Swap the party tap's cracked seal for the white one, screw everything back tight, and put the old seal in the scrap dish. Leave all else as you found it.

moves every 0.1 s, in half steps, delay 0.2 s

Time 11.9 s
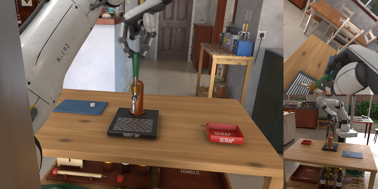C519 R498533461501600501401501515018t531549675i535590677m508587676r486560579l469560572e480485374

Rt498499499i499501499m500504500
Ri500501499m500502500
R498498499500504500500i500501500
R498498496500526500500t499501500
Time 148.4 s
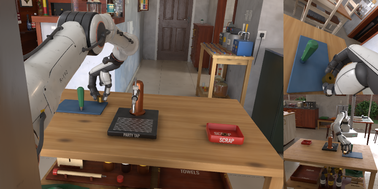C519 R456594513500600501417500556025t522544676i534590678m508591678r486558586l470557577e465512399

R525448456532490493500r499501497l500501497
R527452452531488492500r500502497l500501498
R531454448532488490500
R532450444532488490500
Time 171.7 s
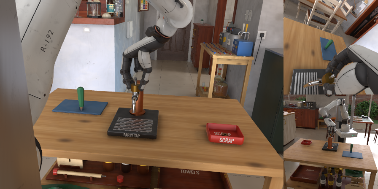C519 R497563461499600498427500569024t521544676i534591678m508589677r486557586l470558578e474474361

R497494497503572497500r499501496l500501497
R497494497503562497500
R497496497503558497500
R497496497503552497500r500502498l500500499
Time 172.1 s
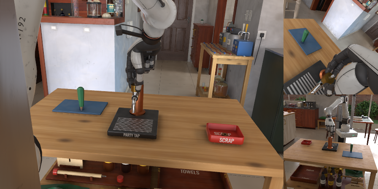C519 R497563460499600499478501598024t521544676i534591678m508589677r486558582l469559574e464465347

R498494499501546496500
R497494500500542497500
R497494500500540497500
R497494500501538498500
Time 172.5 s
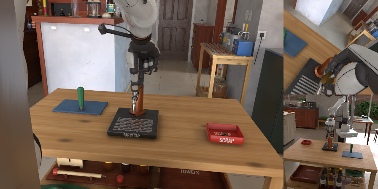C519 R497563460499600499516501599024t521544676i534591678m508589677r486560580l469559573e458462340

R497494500501536498500
R497494500500538497500
R497494500500540497500
R497496500500542497500
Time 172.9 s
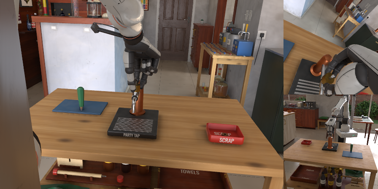C519 R497563460499600500544500590024t520544676i534591678m508589677r486560580l469559573e455461338

R497496500498548499500
R496494502498556499500t506527491i497486496r499501499
R497494503500564497500
R497496503500576497500
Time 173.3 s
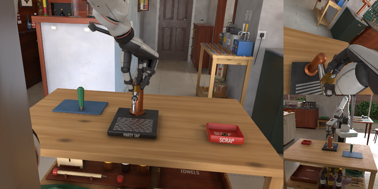C519 R497563460499600500572501569024t520544676i534591678m508589677r486560580l469559573e453461340

R497496503498586499500
R497496503496592499500
R500496503496594499500
R499496502498576499500t503515496i499492498m500494498
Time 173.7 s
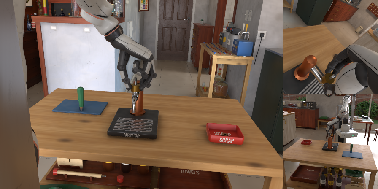C519 R497563460499600501599500516024t521544676i533591678m508589677r485560579l469559573e452464350

R499496502498540499500t500502500i500499500m500499500
Rt500499500i500501500m500501500
Rt500499500i500502500m500501500
Rt501498499i500502499m500502499
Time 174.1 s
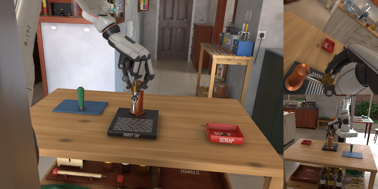C519 R496563461501600501596500472027t520543676i534591678m508590678r485560579l469559573e452472365

Rt501498500i500503500
Rt500496500i500503500m500503499
R500498497500498500500t500497500m500503500
R500498497500468500500m500502500
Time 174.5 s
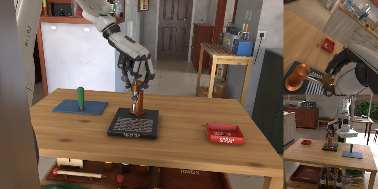C519 R496563461500600500596500472032t521540676i534595678m508593677r485560579l469559573e452472366

R500498497499428502500r500497504l500500503
R500496494502408501500t501499501m501501501r500497509l501497507
R500496494502404501500r501499507l500498505
R501496496503408500500r500499504l501498507
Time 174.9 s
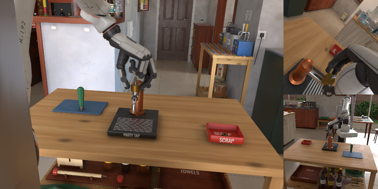C519 R496563461500600499600500506036t521538676i534596678m508595677r485559582l468559574e452468359

R500496497504422501500t500499500m500501500r500500503l501499506
R500496497503434503500l502498504
R501496496502442501500i500501500r500500503l501500502
R503496497503450500500r500500503
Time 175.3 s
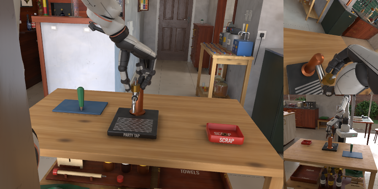C519 R496563460500600499576501565038t521537677i534596678m509597678r486557589l469556583e453462343

R503498497504456501500r500500503l500500501
R503498497503460503500r500500503
R503498497502462501500
R503498500502464501500
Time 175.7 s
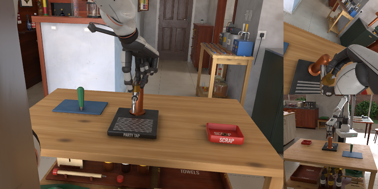C519 R496563460500600499547500588039t521536676i534597678m509597678r486557592l470556584e454461339

R501498498502462501500
R501498498502460501500
R501498498502458501500
R501500498502456501500
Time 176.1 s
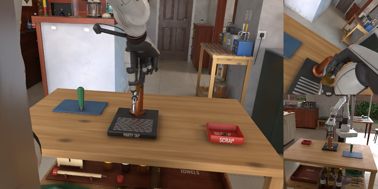C519 R497563460501600499520501598039t521536676i534597678m509597678r486557594l469555585e456461339

R501500498500450503500
R503498500500444503500
R503498500500438503500
R501498498500430503500
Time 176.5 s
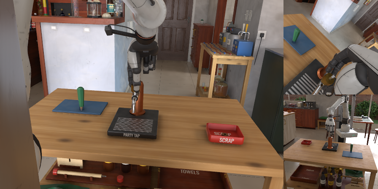C519 R497563460501600500484501599039t521536676i534597678m509597678r486557594l469555585e460463343

R500500500500420503500
R500502500500414503500
R503502500497410503500t500501500i500499500m500499500
R503500500497410503500t500505500i500496500m500495500
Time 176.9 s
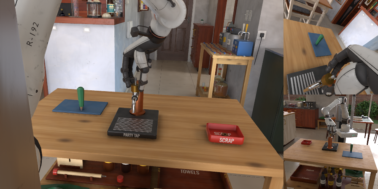C519 R497562461501600501434500575039t521536676i534597678m509597678r486557594l469555585e468468353

R500500500497410503500
R498500499496426502500t500504500i500495500m500495500
R498500499496460502500t500504500i500495500m500495500
R498500499i499500500m501500500
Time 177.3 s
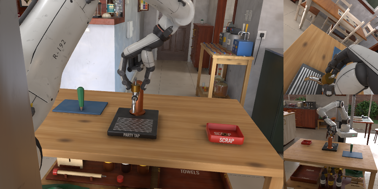C519 R497562461500600502402500518031t521540676i534593678m509593678r486557594l469555585e478481370

Rt500503499i499498499m500499499
Rt501513496i499493498m500494497r500500497l501501497
R500500497500514500500t502524492i499487496m499487495r500500496l501501496
R500498497500548500500t503527491i498485496m499486495r500500496
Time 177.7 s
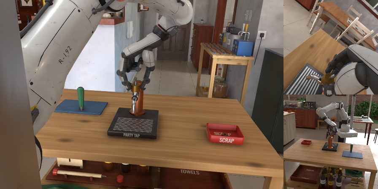C519 R497563461500600500400500508029t521542676i533593678m509592678r486557594l469555585e480486375

R500496494500576500500t504527491r500500496l501501496
R500496494501590498500i497485496r500500496
R498496496503592497500r500501496l501501497
R498496496503590497500r500501496l500501497
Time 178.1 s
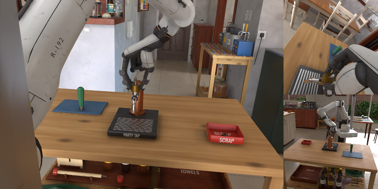C519 R498563461499600499411500546024t520544676i534591678m508589677r486557588l470557579e478479368

R497496495504586498500
R498496496504580498500r500501496l500501497
R497496497503570497500
R497496497501560496500r499501497l500501497
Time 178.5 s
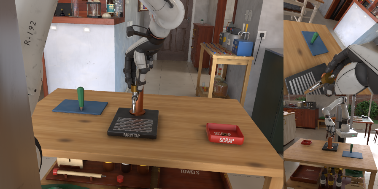C519 R497563460499600499459500591024t521544676i534591678m508588677r486558584l470558576e467467352

R497496497501554496500
R497496497501548496500r499502498
R496496499501546498500
R497496500501542498500
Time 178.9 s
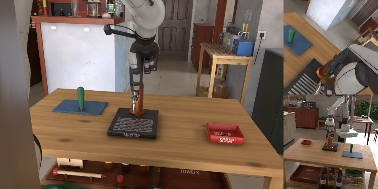C519 R497563460499600499503501600024t521544676i534591678m508588677r486559580l469559573e459463342

R497496500500538497500
R497496500500538497500
R497496500500538497500
R497496500500538497500
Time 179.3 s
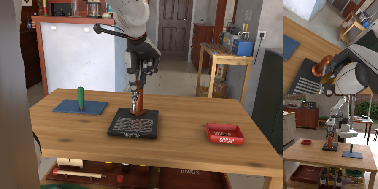C519 R497563460499600500533501594024t521544676i534591678m508588677r485560580l469559572e456461339

R496496502500542497500
R496496502498546499500
R496496502498552499500
R496496502500558497500
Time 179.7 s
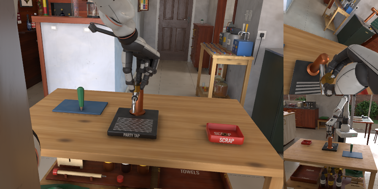C519 R497563460499600500560500580024t520544676i534591678m508588677r485560580l469559572e454461339

R497496503500568497500
R497496503498580499500
R497496503498588499500
R497496503498594499500
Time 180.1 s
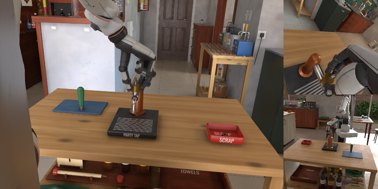C519 R497563460499600501590500543024t520544676i534591678m508588677r485560580l469559572e452463345

R499496504498592499500t504523493i498487496m500491497r500501499
R500496503498564499500t502510498i499495499m500496499
R499496502497526500500t501500500i500501500m500500499r500499500
Rt501499500m500501499r500499500
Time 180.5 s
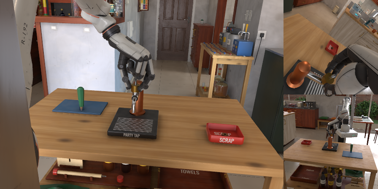C519 R496563460500600501597500478025t519544676i534591678m508589677r486561579l469559572e452470362

R500498500t501498500i500502500m500501500
Rt501498500i500502500m500501500
Rt501496500i500504500m500504500r500500501l500500501
Rt501496500m501506500r500499502l500499502
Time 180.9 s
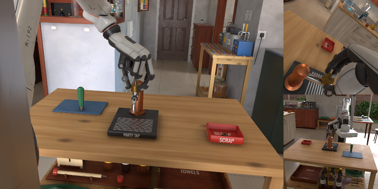C519 R496563461500600500596500472030t520541676i534593678m508591678r486560580l469559572e453472366

R500498497500498500500m501506500r500498508l501497507
R500498497500472500500m501502500r500499506l501498505
R500496497500436500500r500499504l501498508
R500494497502412501500r500500503l501499506
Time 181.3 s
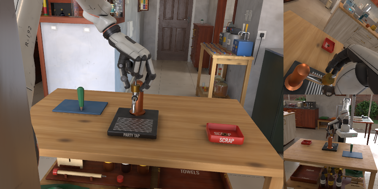C519 R496563461500600500597500475039t521537676i534597678m509597678r486558585l469557577e453472366

R498496496502406501500
R500498494503410500500r500500503
R500496494504420501500r500500503
R500496497504428501500r500500503l500500501
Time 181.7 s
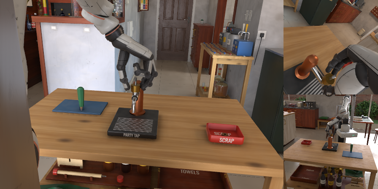C519 R496563461500600498592501538038t521537676i534597678m509597677r486558589l470556584e452465351

R501496498504438501500r500500503
R503496497503448503500
R503496497502456501500
R501496498503460500500
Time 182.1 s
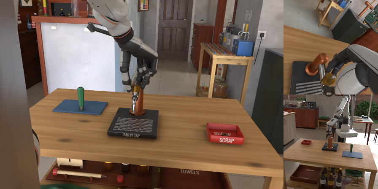C519 R496563460500600499562501579038t521537676i534597678m509597677r486557593l469556585e453461340

R501498498503462500500
R503498497502462501500
R503498497500462503500
R501498498500462503500
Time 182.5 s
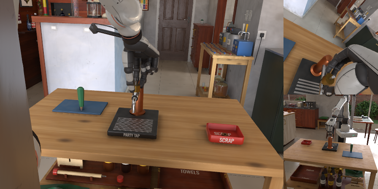C519 R497563460501600499535500594038t521537676i534597678m509597677r486557594l469556585e455461339

R501498498502460501500
R501498498502456501500
R501500498500452503500
R502498501502446504500
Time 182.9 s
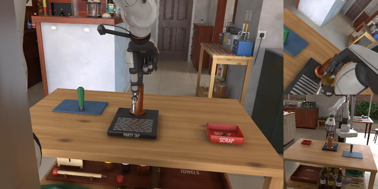C519 R497563460501600499505501600038t521537676i534597678m509597677r486557594l469556585e457462340

R502498501502440504500
R501498498500430503500
R501500498499420502500
R500500500499414502500
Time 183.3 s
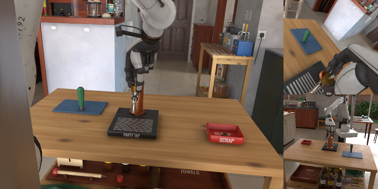C519 R497563460501600500463500593038t521537676i534597678m509597677r486557594l469556585e463465347

R500502500497410503500
R501502498497406503500t501504501i500495500m500496501
R500502500497410503500
R500500500497424503500t501504500i500494500m500495500
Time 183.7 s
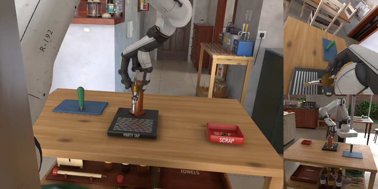C519 R497563461501600501413501550038t521537676i534597678m509597677r486557594l469556585e474473361

R498500499496458502500t500505500i500499500m500494500
Rt500505500m500494500
R500498497t500501499i499497499m500499499
Rt501512497i498491498m500494497r500500498l501500498
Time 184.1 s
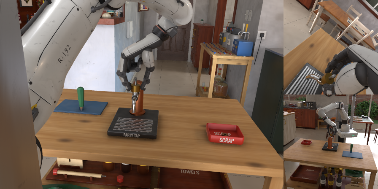C519 R497563461500600501400500507028t521542677i534593679m509591679r486557594l469556585e480485374

R500498497499512502500t502522493i498486497m499489495r500500496l501501496
R501498496500544500500t503525492i498486496m499488495r500500496
R501498496501574498500t503526492i498486496m499487495r500500496l501501496
R501496496501590498500t503528491i497484495m500486494r500500496l501501497
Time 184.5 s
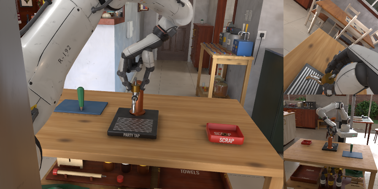C519 R497563461500600500401500515025t521543676i534590678m509590678r486557591l470556582e480486374

R500496497501592498500r500500496l501501497
R498496496504590498500r500501496l500501497
R498496496504588498500t503529490r499501496l500500497
R498496496503582497500r499501496l500501497
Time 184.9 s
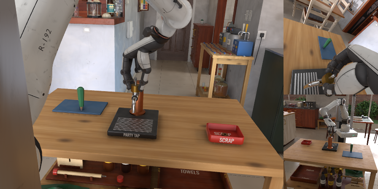C519 R497563461499600498431501572024t522544676i534590678m509589677r486558586l470557578e473473360

R500496497503572497500
R498496499503564497500r500501497l500501497
R498496499501556496500
R498496499501550496500t502529490r500502498l500501498
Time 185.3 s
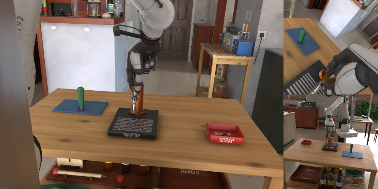C519 R497563460498600499483501599024t522544676i534590678m509589677r486558582l469559574e463464346

R498496499501544496500
R498494499500540497500
R498494499501538498500
R498496499501538498500
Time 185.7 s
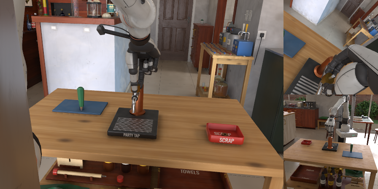C519 R497563460499600500520500598024t522544676i534590678m509589677r486560579l469560572e457462340

R498496499500538497500
R497496500498538499500
R497496500500542500500
R497496500500546500500
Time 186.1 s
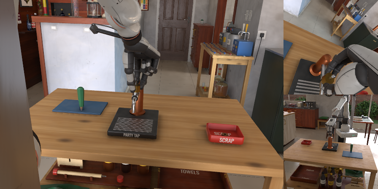C519 R497563460500600500547500588024t521544676i534590678m509589677r486560579l469560572e454461338

R497496500498552499500
R499496502498562499500
R499496502498570499500
R499496502498582499500
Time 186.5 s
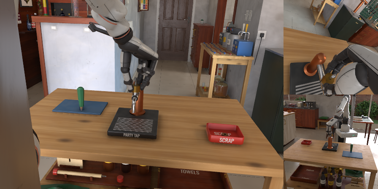C519 R497563460499600501575500566024t521544676i534590678m509589677r486560579l469560572e453462341

R499496502498592499500
R499496502498596499500
R499496502497590500500t503524493i498488496m499489496
R499496502497560500500t501509498i499495499m500496499
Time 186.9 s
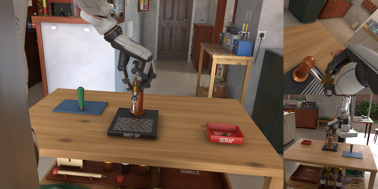C519 R497563460500600502600500508024t520544676i534590678m509589677r486560579l469560572e452465353

R500496500497524500500t501500500i500501500m501500500
Rt502499500m501501499
Rt502499500i500502500m500501499
Rt501499500i500503500m500502500
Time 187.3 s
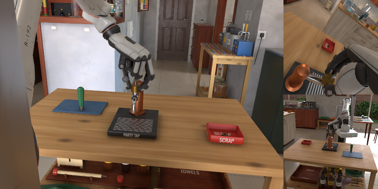C519 R497563461501600501596499472028t519541677i534590678m509591678r486560579l469560572e452472366

Rt501496500i500506500m500504500r500499501l500499501
Rt501495500m500506500r500500505l501498505
R498500496499498502500i500503500m500503500r500498505l500498504
R498498496499470502500t501499500r500498510l501498507
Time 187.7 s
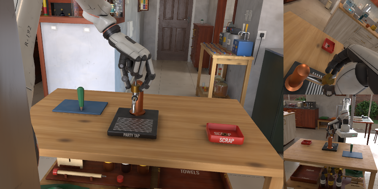C519 R497563461500600500596500472035t520538677i534595678m509595678r486559580l468559573e453472366

R500498497500432500500l500500505
R500496494502410501500r500499506l500501504
R498496496502406501500r500500503l500500502
R498496496503410500500r500500503l501500502
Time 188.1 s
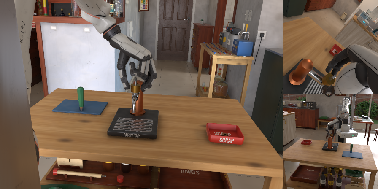C519 R497563461500600499600500506039t521536677i534597678m509597678r486557590l469557580e452468359

R500498494503420500500
R501498496503430503500l501499501
R500498497503440503500l500499501
R503496497504452501500l500499501
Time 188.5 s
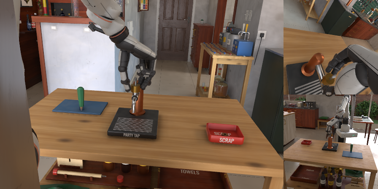C519 R496563460500600499576501565039t521536677i534597678m509597678r486557594l470557583e453462343

R503498497503458500500l500499501
R503498497502460501500
R501498498502462501500l501499501
R501498498502462501500
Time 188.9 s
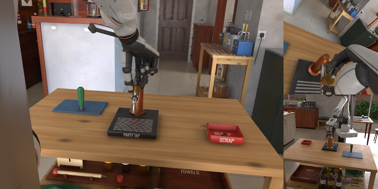C519 R497563460501600499547500588039t521536677i534597678m509597678r486557594l469556584e454461339

R500500497502462501500
R503500497500462503500
R501498498500458503500
R500498500502454501500
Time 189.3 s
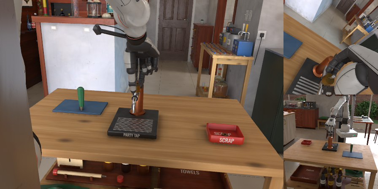C519 R497563460501600499520500598039t521536677i534597678m509597678r486557594l470555585e456461339

R500498500502450501500
R501500498500444503500
R501500498500434503500
R501500498500428503500
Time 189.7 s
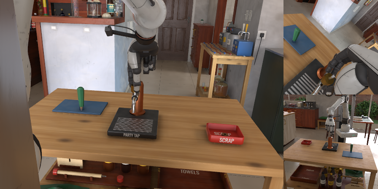C519 R497563460502600500483500599039t521536677i534597678m509597678r486557594l470555585e460463343

R500500500499418504500
R500500500499412504500t500506500i500494500m500495500
R500500500497410503500
R500500500497420503500t500505500i500494500m500495500
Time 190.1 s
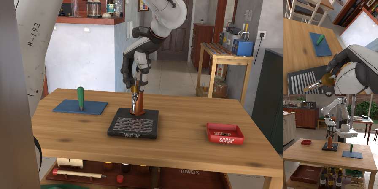C519 R497563460501600501432500574039t521536677i534597678m509596678r486557594l470555585e469469354

R500502500497454503500t500505500i500498500m500495500
Rt500502499i499497499m499499499
Rt501513496i498491497m499495497r500500497l500501498
Rt502521493i498487496m499491496r500500496l501500496
